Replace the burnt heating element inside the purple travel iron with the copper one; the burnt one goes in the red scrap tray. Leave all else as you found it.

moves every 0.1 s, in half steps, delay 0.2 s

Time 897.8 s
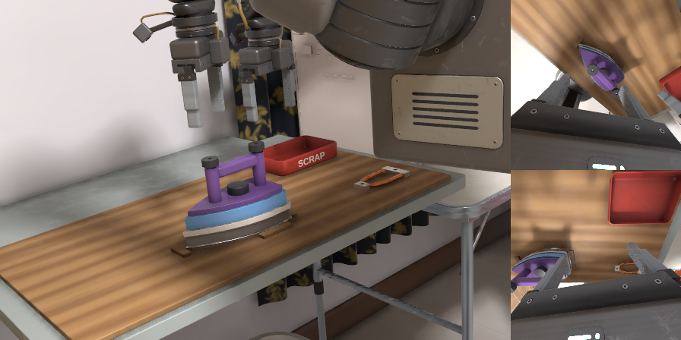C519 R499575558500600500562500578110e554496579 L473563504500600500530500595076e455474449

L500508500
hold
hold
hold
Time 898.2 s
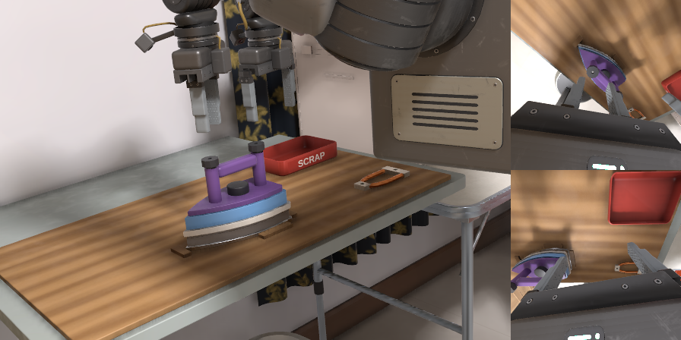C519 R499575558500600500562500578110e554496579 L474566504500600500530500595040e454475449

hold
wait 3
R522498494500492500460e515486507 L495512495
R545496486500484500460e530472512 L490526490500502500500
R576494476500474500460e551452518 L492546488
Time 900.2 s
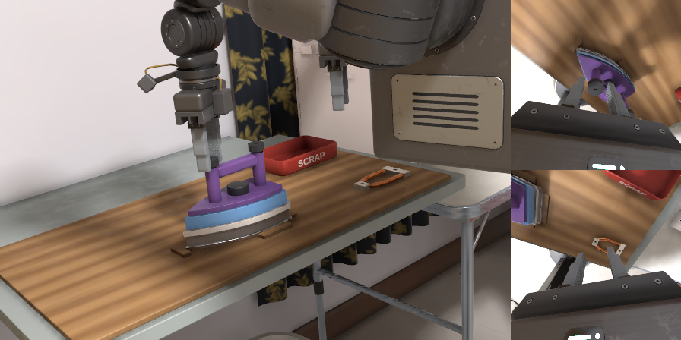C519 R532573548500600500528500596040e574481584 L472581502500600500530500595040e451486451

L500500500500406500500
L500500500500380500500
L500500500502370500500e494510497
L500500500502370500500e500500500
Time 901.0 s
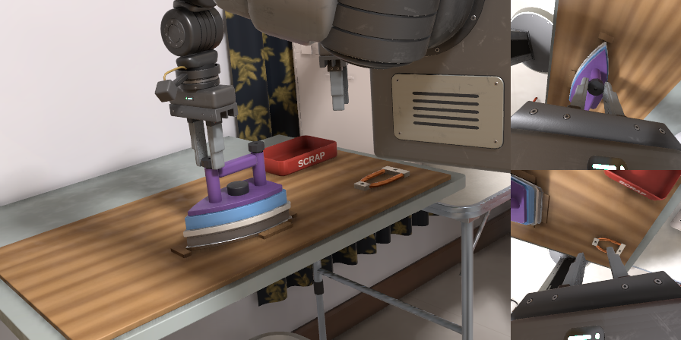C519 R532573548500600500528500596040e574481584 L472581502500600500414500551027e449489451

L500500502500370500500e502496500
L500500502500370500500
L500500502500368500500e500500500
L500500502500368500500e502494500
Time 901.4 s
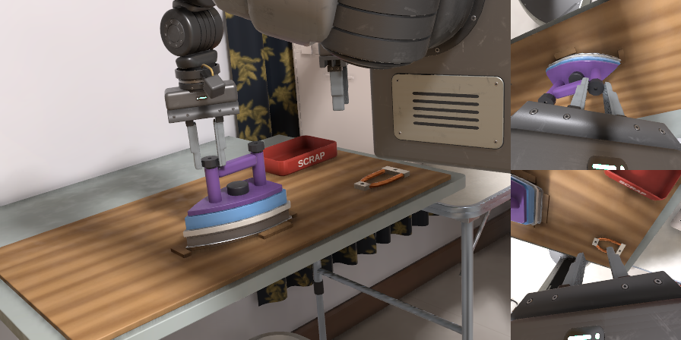C519 R531573548500600500528500596040e574481584 L472581502501600500406501465027e449489451

L500500500500368500500
L500500500500368500500e500500500
L500500500500366500500e500500500
L500500500500366500500e500498500
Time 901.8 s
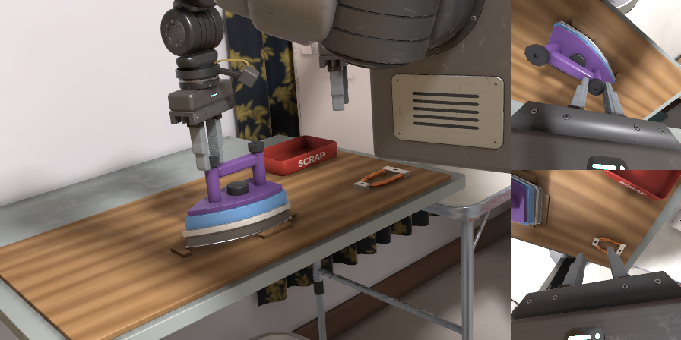C519 R532573548500600500528500596040e574481584 L472581502500600500467500406027e449489451

L498500500500368500500e502496500
L498500500500370500500
L500500500500370500500e498500498
L500500500500370500500e502494500
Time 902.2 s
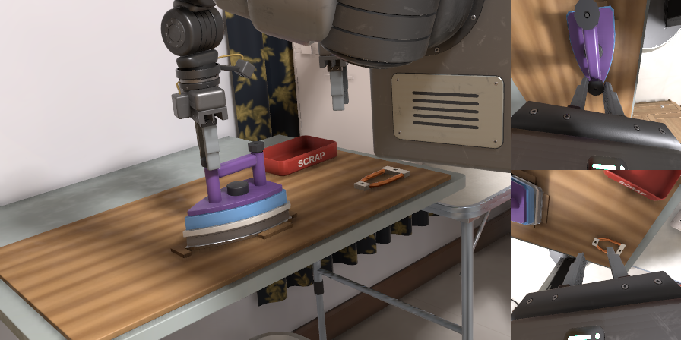C519 R532573548500600500528500596040e574481585 L472581502500600500554500416027e449489451

L500500500500370500500
R500500500 L500500500500368500500e500498500
L500500500500368500500e500498500
L500500500500394500500
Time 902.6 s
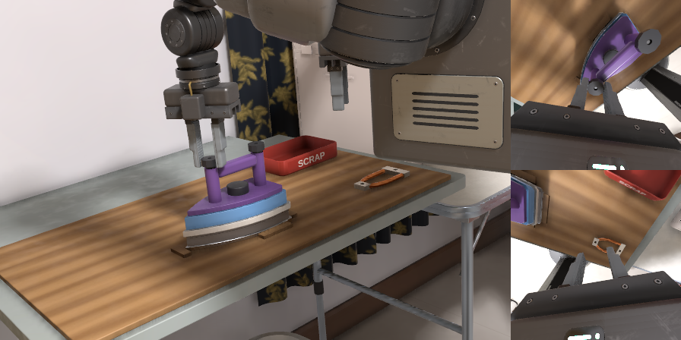C519 R531573548500600500528500596040e574481584 L472581503500600500599500488027e449489451

L500500500500442500500
hold
hold
hold
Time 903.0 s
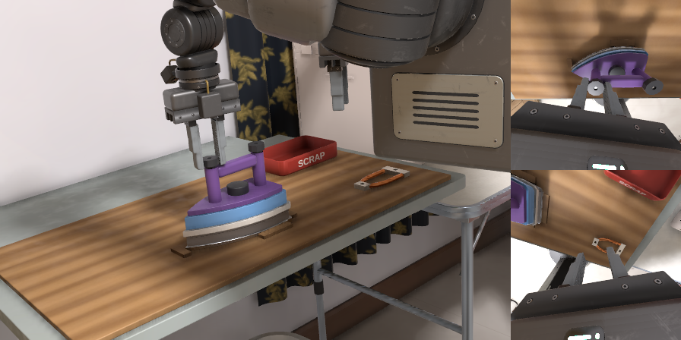C519 R531573548500600500528500596040e574481585 L472581503500600500589500546027e449489451

L500500500500518500510
L500500500500540500500
L500500500500578500500
L500500500500608500500e510478502
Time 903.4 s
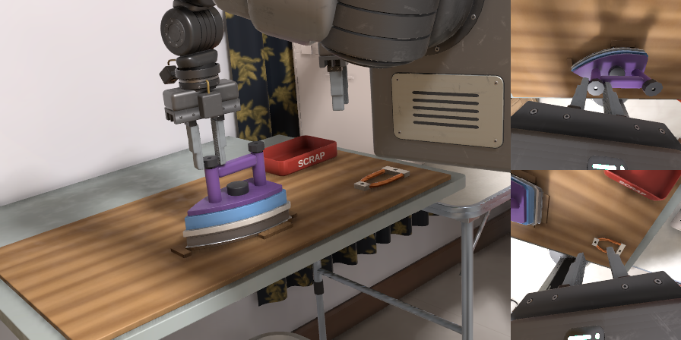C519 R531573548500600500528500596040e574481585 L472581503500600500592500539027e449489451

L500498498500626500500
L500498500500630500500
L500498500500632500500e512474502
L500500500500632500500
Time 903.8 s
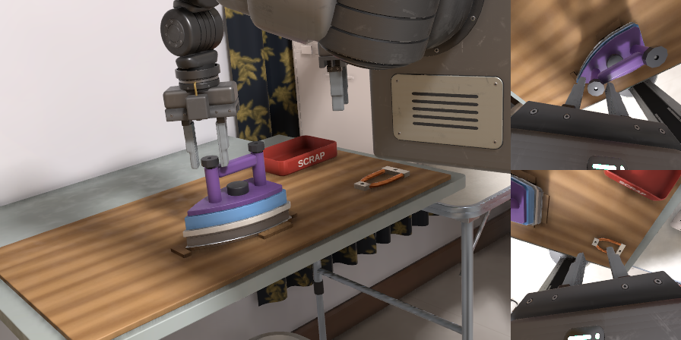C519 R531573548500600500528500596040e574481584 L472581502500600500595500469037e451485451

L500500500500632500500
L500500500500634500500e515474505
L500500500502632500500
L500500498502632500500
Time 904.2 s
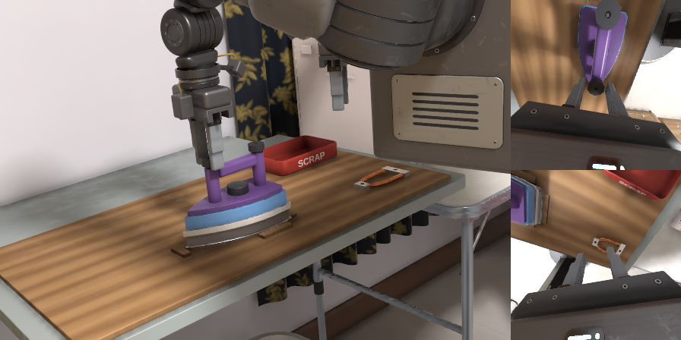C519 R531573548500600500528500596040e574481584 L472581503500600500536500407037e454480452

L500500498500630500500e517474505
L500498500500632502500
L500498500500632500500
L500500500500630500500e504494501
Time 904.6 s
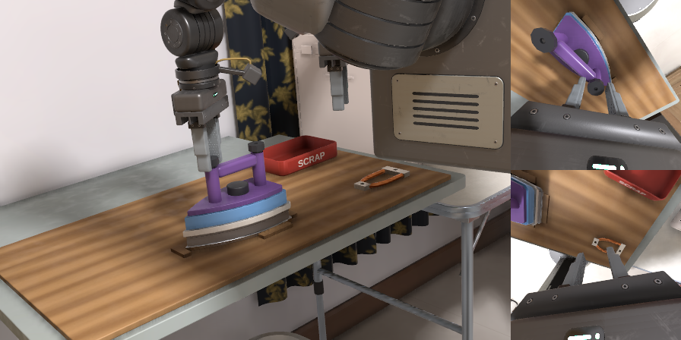C519 R531573548500600500528500596040e574481584 L472581502500600500449500414037e457475453

L500500500500630500500
L500500500500632500500e496506499
L500500500500632500500
L500500500500632500500e494506497
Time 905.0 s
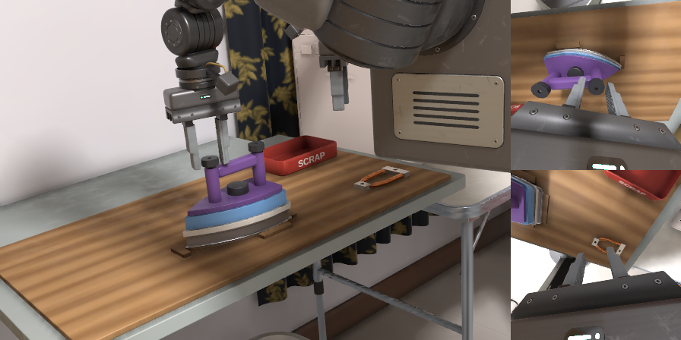C519 R531573548500600500528500596040e574481584 L472581502500600500401500485037e458474454

L500500500500632500500
L500500498500630500500e496504497
L500498500500630500500
L500500500500630500500e498502500
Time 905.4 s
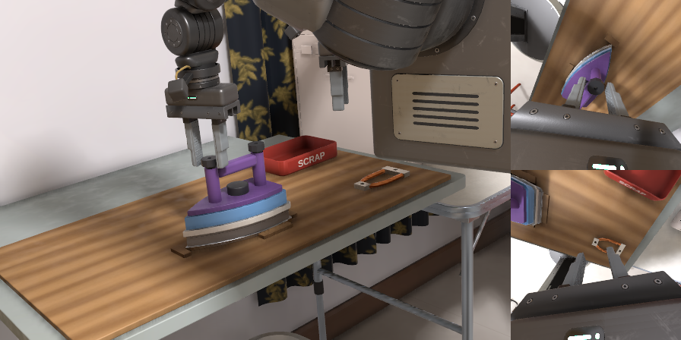C519 R531573548500600500528500596040e574481584 L472581502500600500427500568037e458474454

L500500500500630500500e500500502
L500500500500624500500
L500500500500582500500
L500500500500536500500
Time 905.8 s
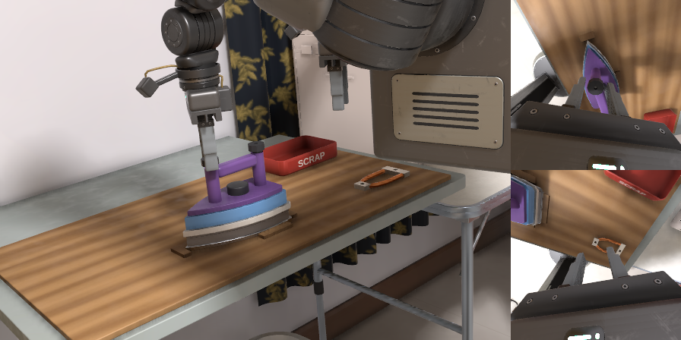C519 R531573548500600500528500596040e574481585 L472581502500600500505500600037e458474454

hold
hold
hold
L500498500500482500463
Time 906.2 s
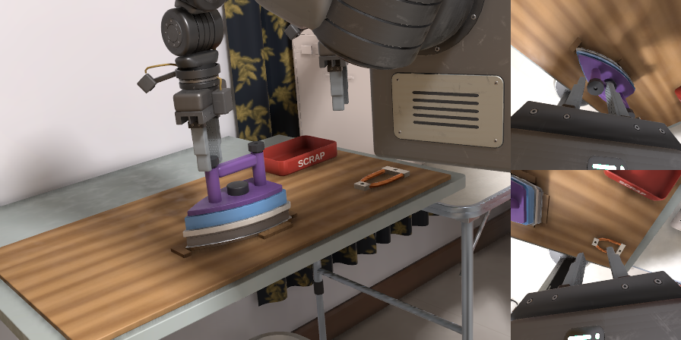C519 R531573548500600500528500596040e574481585 L472581503500600500531500595037e459473454

L500498500500460500500
L500500500500422500500
L502500500500392500500
L502500500500374500500
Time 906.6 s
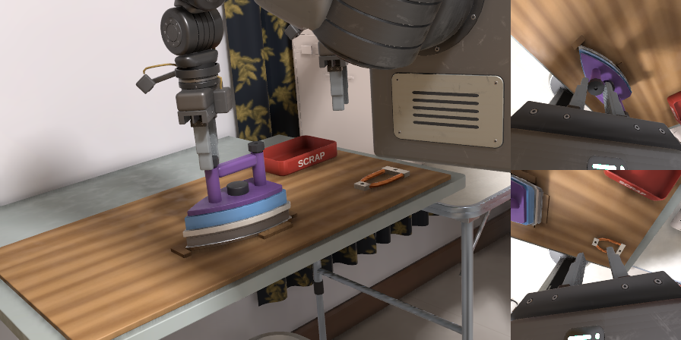C519 R531573548500600500528500596040e574481585 L472581502500600500506500600028e458474454

L502500500500370500500e483522493
L502500500502370500500
L500500500502368500500
L500500500502366500500
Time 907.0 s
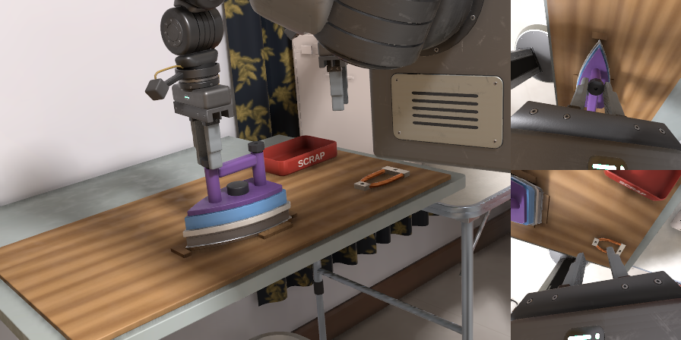C519 R531573548500600500528500596040e574481584 L472581502500600500428500569028e454479452

L500500502502370500500e489520496
L500500502500368500500
R500500500 L500500502500370500500
L500500502500366500500
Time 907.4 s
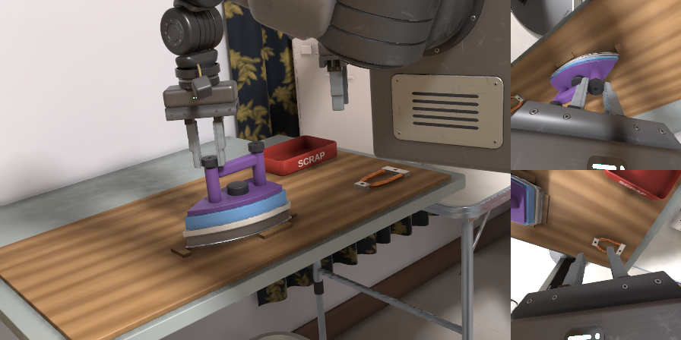C519 R531573548500600500528500596040e574481584 L472581502500600500401500487028e452484451

L500500500500368500500
L500500500500368500500e492520498
L500500500500370500500e498504500
L500500500500368500500e502494500
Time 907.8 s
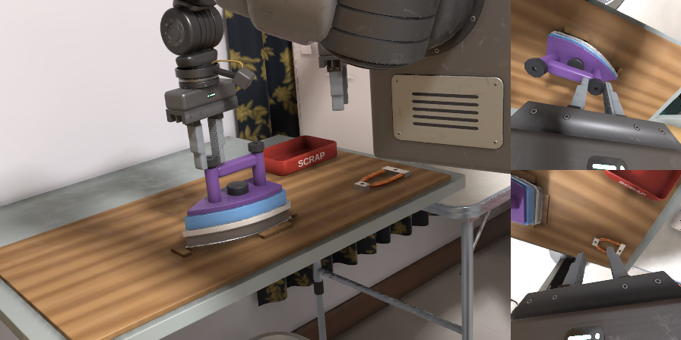C519 R531573548500600500528500596040e574481584 L472581502500600500448500415028e449489451

L500500500500368500500
L500500500500368500500e500500500
L500500500500370500500e500500500
L500500500500368500500
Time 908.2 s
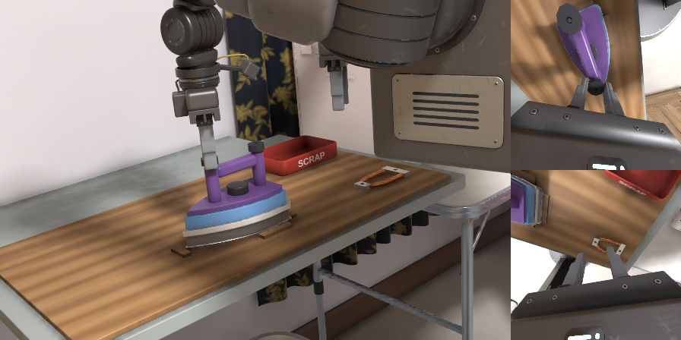C519 R531573548500600500528500596040e574481584 L472581503500600500533500406028e449489451

L500500500500370500500e500500500
L500500498500368500500e502496500
L500500498500368500500e504490501
L500500498500370500500e500498500
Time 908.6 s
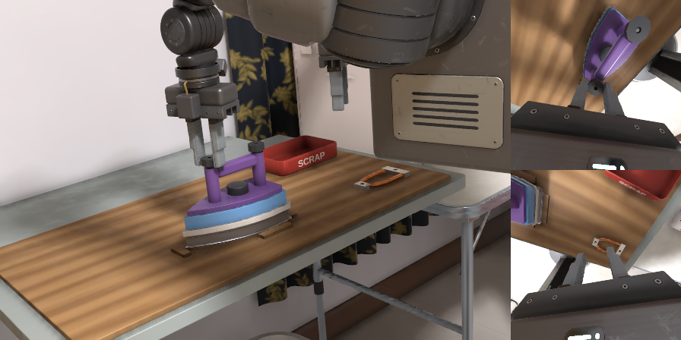C519 R531573548500600500528500596040e574481584 L472581503500600500594500467028e449489451

L500500498500376500500
L500500498500418500500
L500500498500464500500
hold
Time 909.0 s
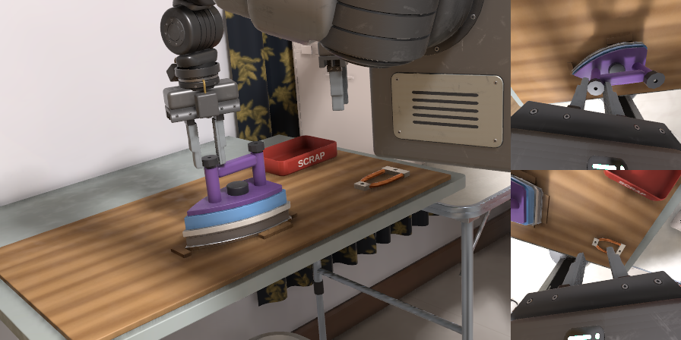C519 R531573548500600500528500596040e574481585 L472581503500600500590500543028e449490451

hold
L500500498500518500510
L500500498500540500509e506488501
L502500498500578500500
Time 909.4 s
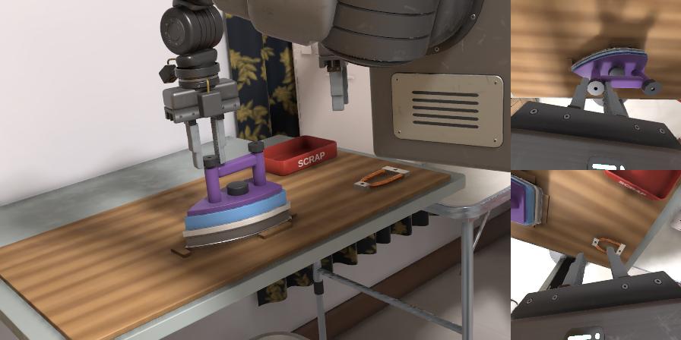C519 R531573548500600500528500596040e574481585 L472581503500600500590500543028e449490450

L502500500500608500500
L500498502500626500500e511476504
L498500502500630500500
L500500500500630500500
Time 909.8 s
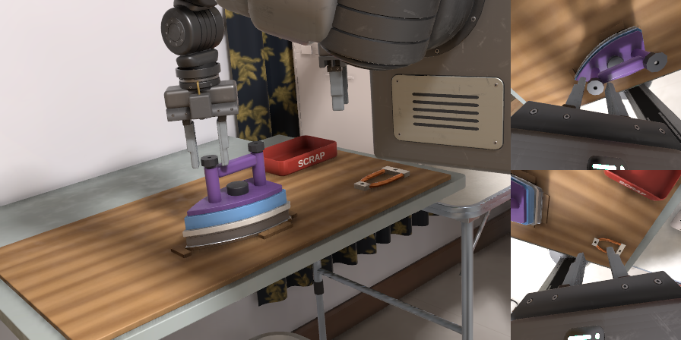C519 R531573548500600500528500596040e574481584 L472581502500600500598500479037e450486451

L500500498500632500500e513474505
L500498500500634500500
L500498500500632500500
L502500500500630500500e515476505
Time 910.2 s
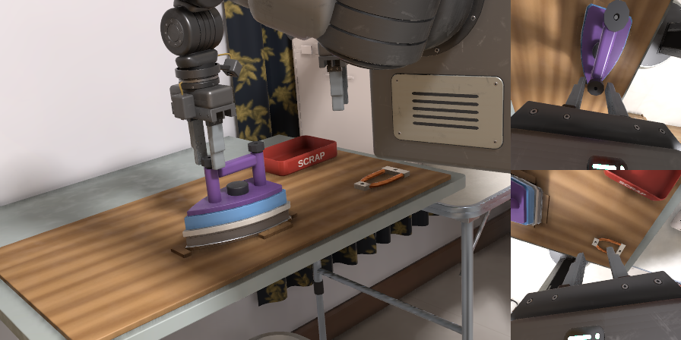C519 R531573548500600500528500596040e574481585 L472581502500600500545500411037e453481452

L500500500500632500500
L500500500500630500500
L500500498500630500500e516476503
L500498498500630500500
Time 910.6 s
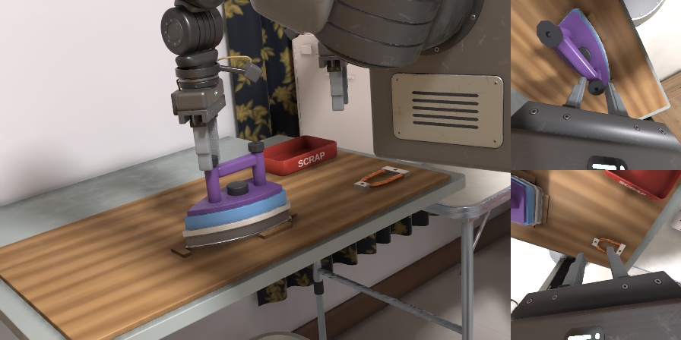C519 R531573548500600500528500596040e574481585 L472581503500600500459500409037e456477453

L500498500500632500500e508490502
L500500502500632500500
L500502500500630500500e494504497
L500500500500630500500
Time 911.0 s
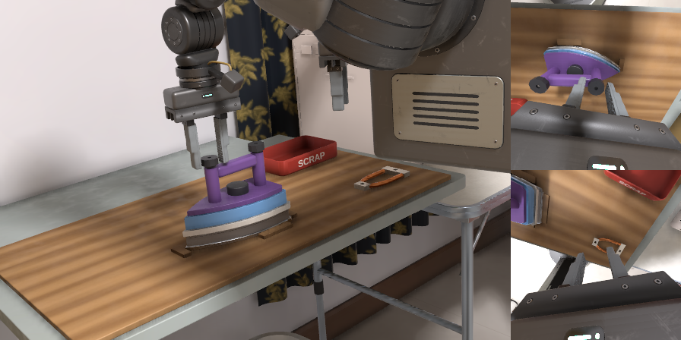C519 R531573548500600500528500596040e574481584 L472581502500600500403500474037e458474454

L500500498500632500500e494504497
L500498500500632500500
L500500500500632500500e496502497
L500500500500632500500
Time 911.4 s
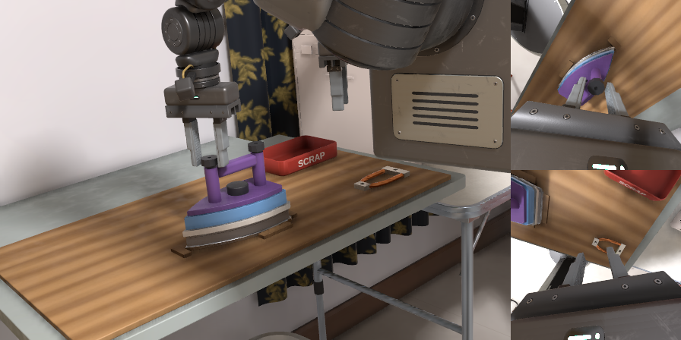C519 R531573548500600500528500596040e574481585 L472581502500600500419500559037e458474454

L500500500500632500500e496504497
L500500500500632500500e498502500
L500500500500624500500
L500500500500582500500
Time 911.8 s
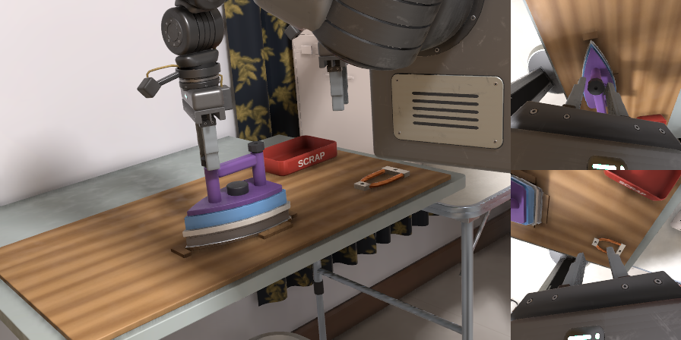C519 R531573548500600500528500596040e574481584 L472581503500600500495500600037e458474453

hold
L500498500500506500500
hold
hold
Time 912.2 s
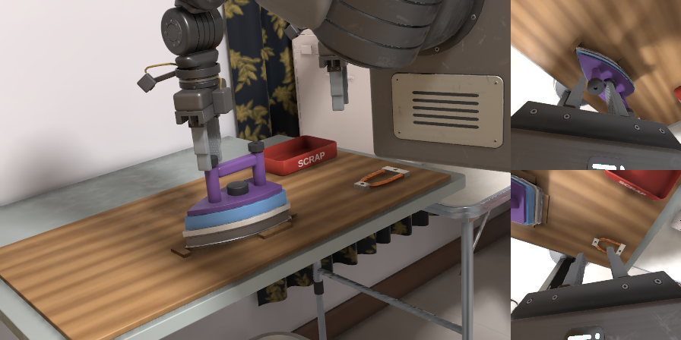C519 R531573548500600500528500596040e574481585 L472581503500600500531500595037e459473454

hold
L500500500500482500463
L500500500500460500500
L500500500500424500500
L500500500500394500500
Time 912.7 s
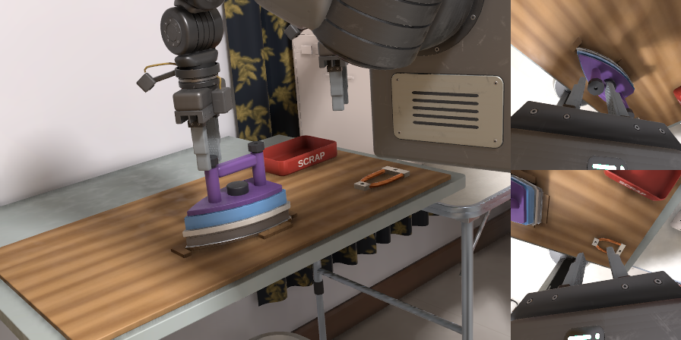C519 R531573548500600500528500596040e574481585 L472581502500600500524500597036e458474453

L500500500500374500500
L500500500500368500500
L502500500500368500500
L502500500500368500500e487520495
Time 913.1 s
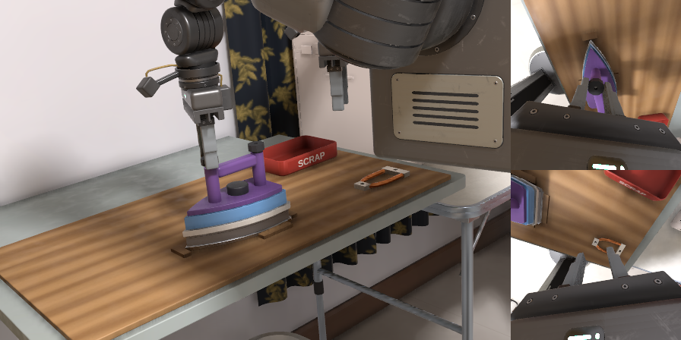C519 R531573548500600500528500596040e574481585 L472581502500600500454500589027e455478452

L500500500500368500500
L500500500502368500500
L500500500502368500500
L500500500502370500500e491518496
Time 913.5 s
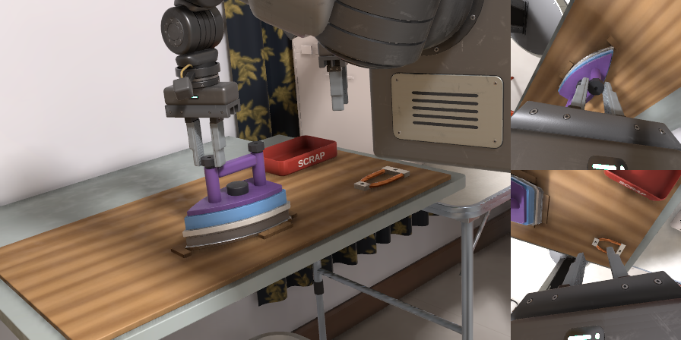C519 R531573548500600500528500596040e574481585 L472581502500600500402500519027e452483452

L500500500500368500500
L500500500500368500500
L500500500500368500500
L500500500500368500500e498506500
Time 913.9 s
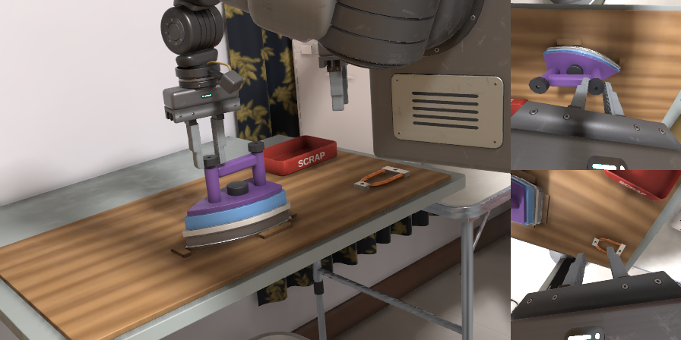C519 R531573548500600500528500596040e574481584 L472580502500600500423500436027e450487451

L500500500500368500500e500498500
L500500500502370500500e500500500
L500500500502370500500e502496500
L500500500500370500500
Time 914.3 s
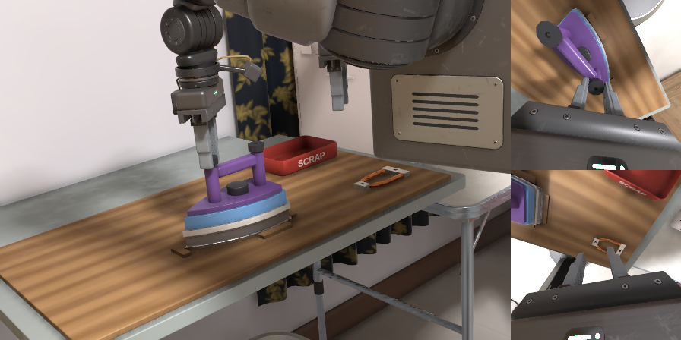C519 R531573548500600500528500596040e574481584 L472580502500600500501500400027e449488451

L500500500500370500500e500500500
L500500500502368500500e498500498
L500500500502368500500
L500500500502368500500e500496498
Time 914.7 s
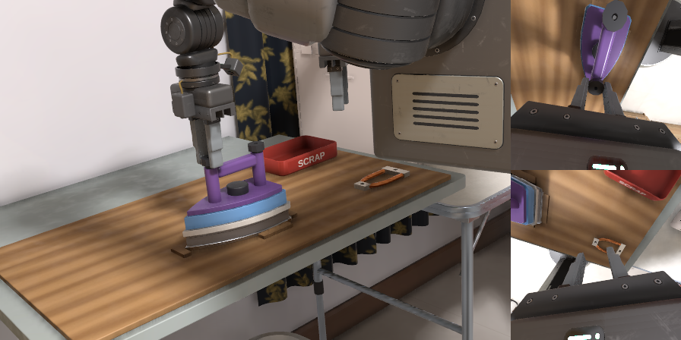C519 R531573548500600500528500596040e574481584 L472580502500600500578500437027e449488451

L500500500500368500500e502494500
L500500500500376500500
L500500500500418500500
hold
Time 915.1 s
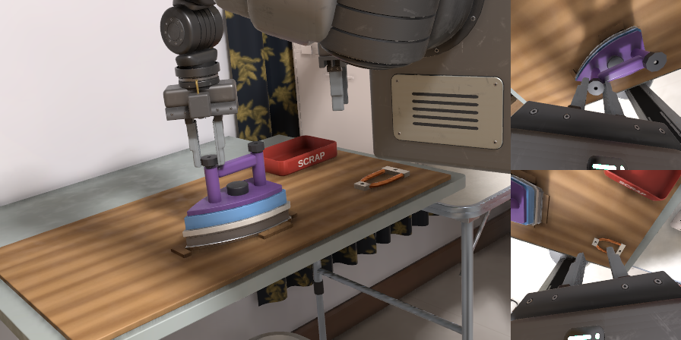C519 R531573548500600500528500596040e574481584 L472580502500600500598500521027e449488451

L500500500500492500500
hold
hold
L500500500500518500510
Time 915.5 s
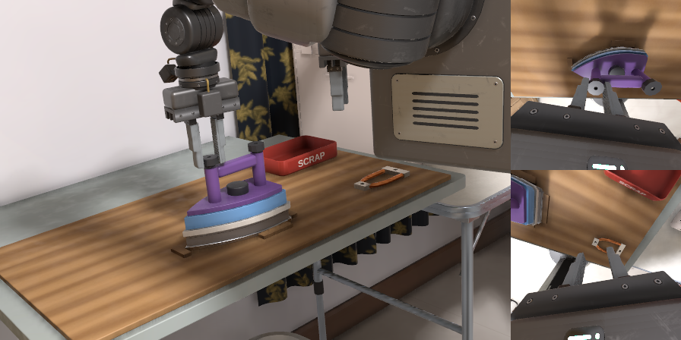C519 R531573548500600500528500596040e574481584 L472580502500600500589500546027e449490451

L500500500500540500500
L500500500500578500500e506484501
L502500498500610500500
L502500498500628500500
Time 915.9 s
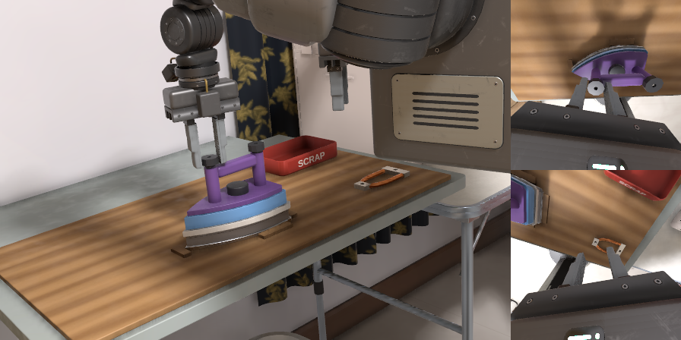C519 R531573548500600500528500596040e574481584 L472580503500600500595500530037e449488451

L500500500500630500500e512474502
L498500500500630500500
L500498500500630500500
L500498500500630500500e513476505
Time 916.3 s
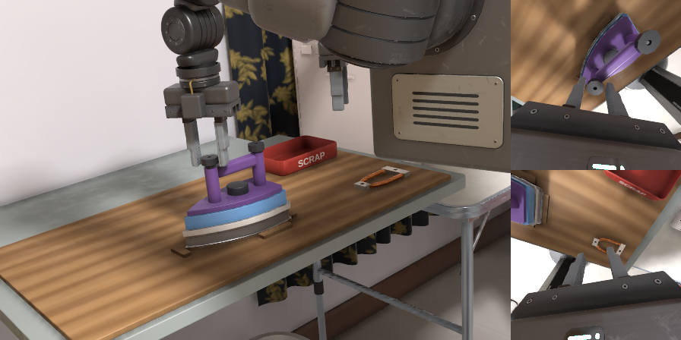C519 R531573548500600500528500596040e574481584 L472581502500600500586500448037e451484451

L500498500500632500500
L500500500500632500500
L500500500500630500500e517474505
L500500500500630500500
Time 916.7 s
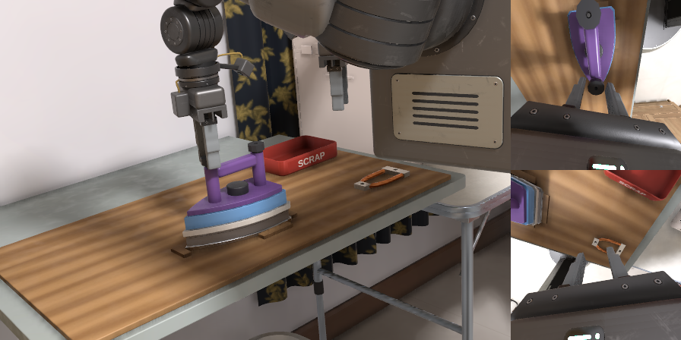C519 R531573548500600500528500596040e574481585 L472580502500600500513500401037e454479452

L500500500500632500500
L500500498500630500500e517476505
L500500500500632500500e508488502
L500498500500630500500
